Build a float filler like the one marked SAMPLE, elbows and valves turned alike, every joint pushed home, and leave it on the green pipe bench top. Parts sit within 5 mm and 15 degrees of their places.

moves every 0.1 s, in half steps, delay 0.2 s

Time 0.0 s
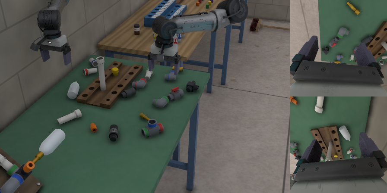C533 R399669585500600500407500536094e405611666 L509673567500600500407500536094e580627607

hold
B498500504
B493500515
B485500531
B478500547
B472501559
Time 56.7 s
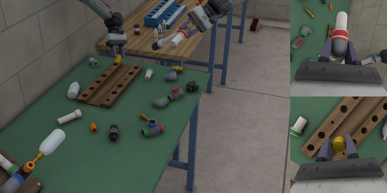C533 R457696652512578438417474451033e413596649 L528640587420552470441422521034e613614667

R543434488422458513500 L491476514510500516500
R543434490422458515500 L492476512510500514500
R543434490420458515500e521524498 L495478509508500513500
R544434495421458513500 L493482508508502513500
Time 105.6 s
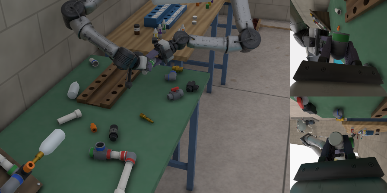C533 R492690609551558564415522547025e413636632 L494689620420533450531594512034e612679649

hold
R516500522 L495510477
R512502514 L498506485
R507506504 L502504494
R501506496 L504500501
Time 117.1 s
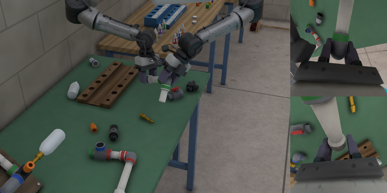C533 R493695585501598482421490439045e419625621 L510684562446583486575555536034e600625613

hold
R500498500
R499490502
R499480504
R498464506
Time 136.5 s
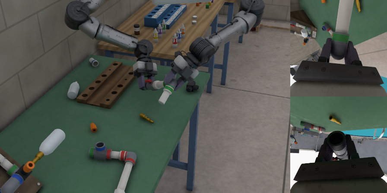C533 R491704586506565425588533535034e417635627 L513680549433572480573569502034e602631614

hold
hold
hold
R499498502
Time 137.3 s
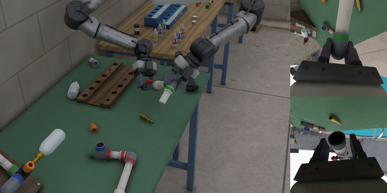C533 R491703587506565425587533536053e416635628 L514679548433571479573569502034e602631614

R512474556506520489500
R526488565513538479497
R540504573520556469500
R549514578525566462500
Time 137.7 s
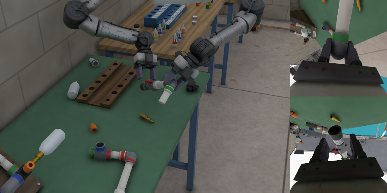C533 R492698597502567426592528528053e415635629 L513679548433571479573569502034e602631614

R551518583525572460500e563578494
R553518584527574460500
R556516583527574460500
R556516583525574460500
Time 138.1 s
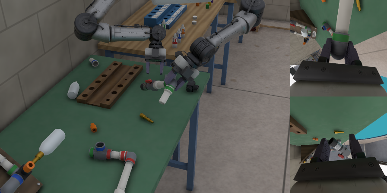C533 R501701613490580440599500484050e424648628 L514679548433572479573568502034e602631614

R555516584525574460500
R555516584525574460500
R558516583526572458500
R560516582526572458500
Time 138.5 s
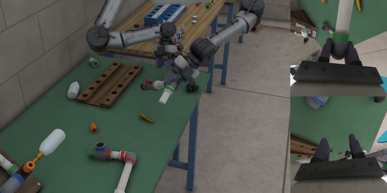C533 R513704630489592463574482435050e436666634 L514679548433572479573568502034e602631614

R560514582525574460500
R560514582527574460500
R560514582525572460500
R556512576525568462500
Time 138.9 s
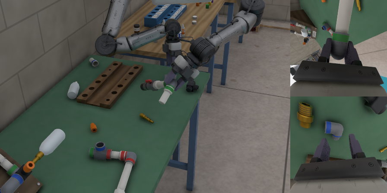C533 R525707647503598483526483405050e444682649 L514679548433571479573569502034e602631614

R544508560518554470500
R532506539513538479500
R517502518506520489500
hold
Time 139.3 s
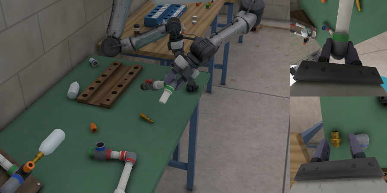C533 R535709662522597493480497402050e448691669 L514679548433572479573569502034e602631614

hold
hold
hold
R503518499
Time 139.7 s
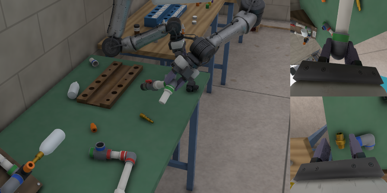C533 R537709663525597493474500403050e449693673 L514679548433571479573569502034e602631614

R503534499501500498500
R503548499
R503552497
R505548497
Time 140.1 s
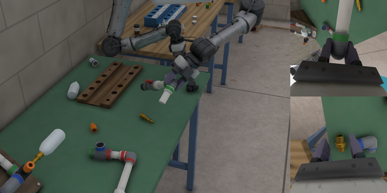C533 R537714663525597493474500403050e448692674 L514679548433572479573568502034e602631614

R504538499
R503528499
R503522499500500500460
R503512499500500500460
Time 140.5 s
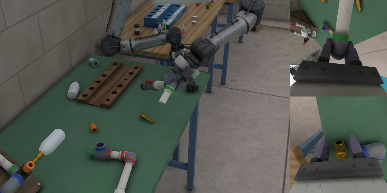C533 R538723663525597493474500403050e447692676 L514679548433571479573569502034e602631614

R502506501500500500460
R500502500500500500460
R500500500500500500463
hold
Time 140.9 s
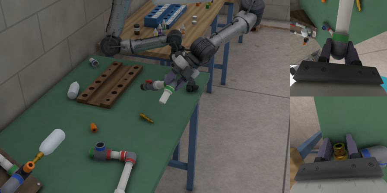C533 R538725663525597494475500403033e447692676 L514679548433571479573569502034e602631614

R501500498
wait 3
R498490499 L501496498
R498476499 L501492498497502501500
R499458497 L501488498496504501500
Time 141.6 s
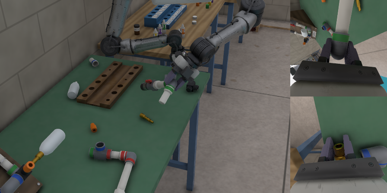C533 R538725663525597494474500403025e447692676 L514679548433571479573569502034e602631614

R497448495498496499500 L503486497494504500500
R485448483493484502500 L504480495492504500500
R465456466486470506500 L504476495489506501500
R442470438474450509500 L502470494487508500500
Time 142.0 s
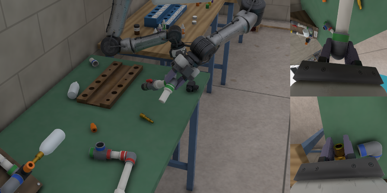C533 R538718662526596493475500403025e447692675 L514678548433571478573568498034e602630614

R425482418467434511500 L504468493485508502500e516480497
R421492406462424513500 L504464493483508501500e518478497
R423496405461424517500 L505462491483510501500
R429500406462424522500 L506460494482510498500
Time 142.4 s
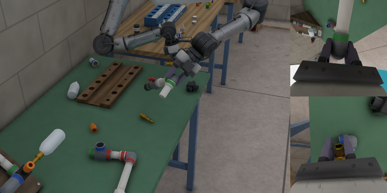C533 R528711651524596486508483402025e437684661 L515672547432569475573567488034e605627613

R433504406463426524500 L506462494481510500500
R438506403463426526500 L506462494481510500500
R443508402462428528500 L504466493485508500500
R448512404463428530500 L504470495487508500500
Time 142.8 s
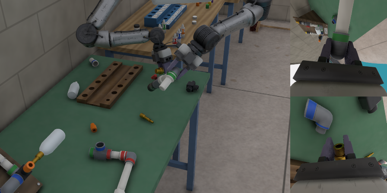C533 R513711632522594473560465428025e421666649 L516664545431566470572564474034e608624613

R452516405465428533500 L504476495487506500500
R458518407463430537500 L506480495489504501500
R462518408463432539500 L503482497492504500500
R469518411465434539500 L501486498496504501500
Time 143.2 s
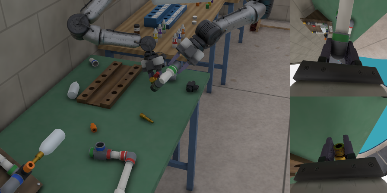C533 R502714612521589460592468478025e414653643 L517658544429563468571560463034e610622613

R474516416467438540500 L501490498497502501500
R487504429473452531500
R498488445483468522500
R508480463492486512500e510480474
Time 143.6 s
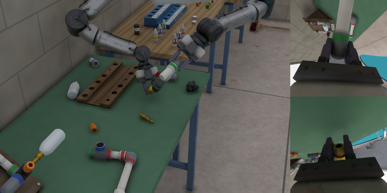C533 R495718593519583447596496528025e414647637 L517656543429561466570558459034e611621613

R507480479
R505486491500500500500
hold
hold
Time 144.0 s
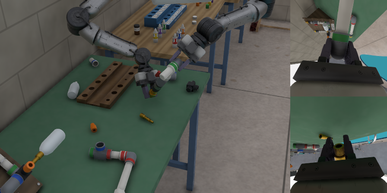C533 R496715584518580443591509541025e417643632 L517655543429561466570558459034e611621613

hold
R501494498498500499500
R502490494
R505484491
